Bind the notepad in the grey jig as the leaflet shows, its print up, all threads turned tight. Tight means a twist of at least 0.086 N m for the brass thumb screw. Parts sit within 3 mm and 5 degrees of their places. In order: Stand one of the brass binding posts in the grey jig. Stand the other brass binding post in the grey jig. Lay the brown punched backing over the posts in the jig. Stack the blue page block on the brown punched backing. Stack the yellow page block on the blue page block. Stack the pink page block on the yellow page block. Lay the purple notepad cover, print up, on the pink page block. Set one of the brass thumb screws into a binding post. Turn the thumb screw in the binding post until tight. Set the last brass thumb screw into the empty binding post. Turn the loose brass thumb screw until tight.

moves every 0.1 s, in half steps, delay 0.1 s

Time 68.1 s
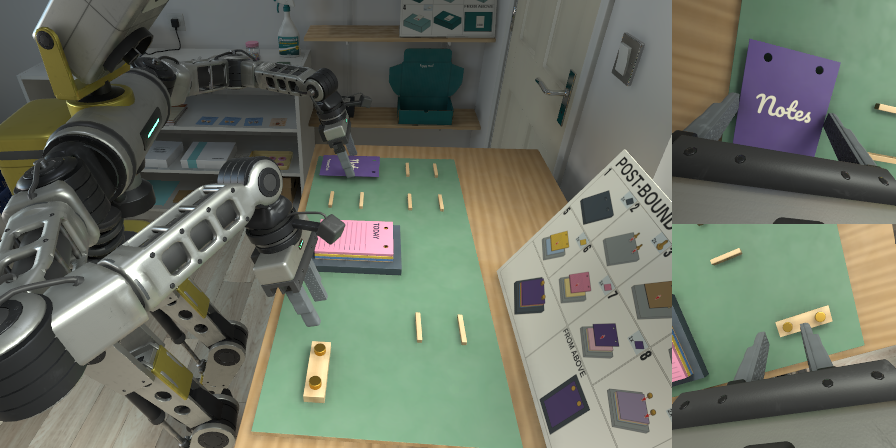C536 R487629372534594494483500402039e427585317 L503651521533594497492500400104e426604564

L498448477
L500454449
L501472421
L501488402
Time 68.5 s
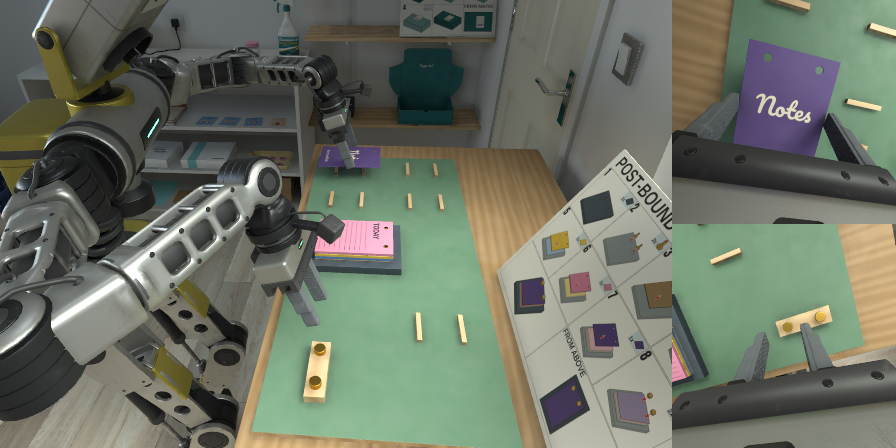C536 R487629372534594494483500402039e427585317 L503642514533594497492500400104e430603563

L501496392
L500500388
L502500388
L502500388
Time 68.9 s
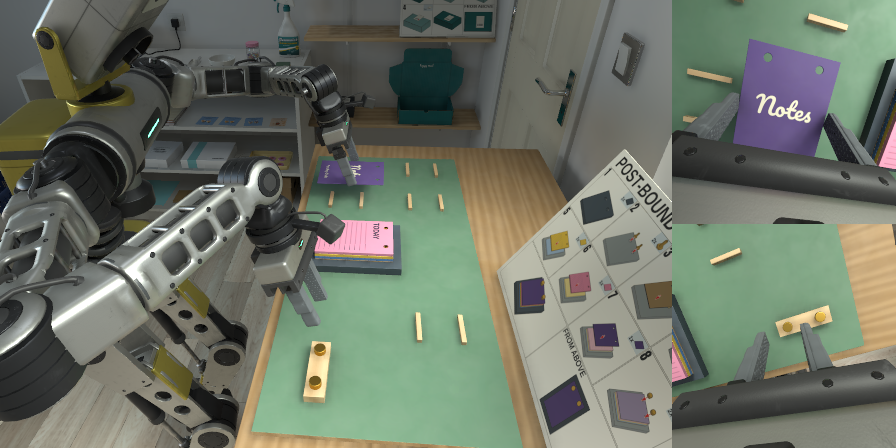C536 R487629372534594494483500402039e427585317 L503641491533594497492500400104e444606552

L500500388e562500424
L500500388e557500417
L499498390e553498408
L500500388
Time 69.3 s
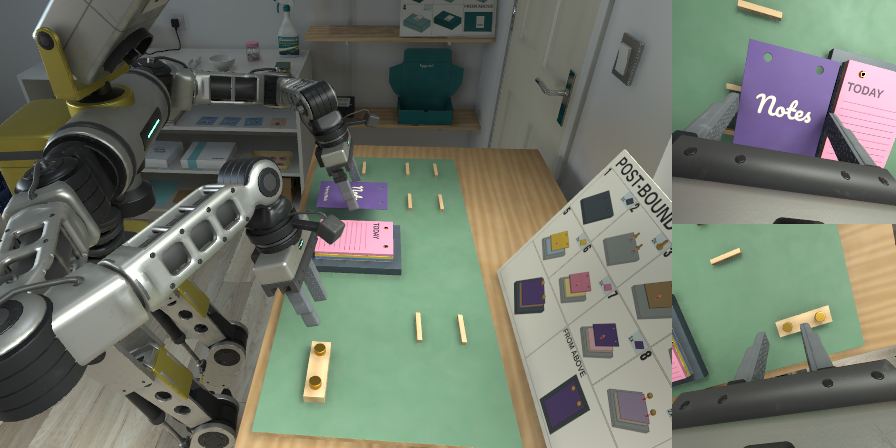C536 R487629372534594494483500402039e427585317 L503641467533594497492500400104e458607535

L499502390
L500504398
L500508414
L501512443
